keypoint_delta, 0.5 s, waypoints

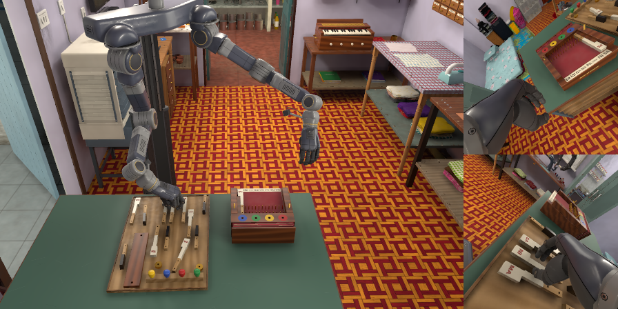R -241 1036 1142, 7 100 0, 100 -7 4, 20, tips 15 29 125, 23 64 125, 6 64 125, -10 40 66, -21 39 60. L 292 899 1283, -7 99 12, 3 -12 99, 20, tips 15 -29 124, 21 -64 125, 4 -64 126, -12 -65 122, -28 -67 109. Base. Camera 1890, 0 56 83, 100 0 0

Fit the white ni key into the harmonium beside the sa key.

R502504500505499501496499501t500503500i500498500m500498500r500500500l501500500 L500500500500500496500499505t500499500i500500500m500499499r500500500l500500500 B500500500
